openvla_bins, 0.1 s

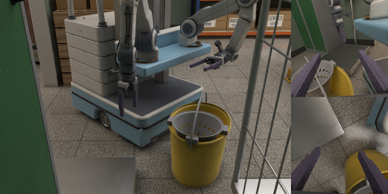R -72 50 1185, 0 88 48, 56 -40 73, 80. L 260 -145 1360, -79 34 -51, -60 -25 76, 80. Camera 925, -1 -90 -44

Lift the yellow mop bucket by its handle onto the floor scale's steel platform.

140 123 130 128 115 123 255 128 126 132 123 138 127 255
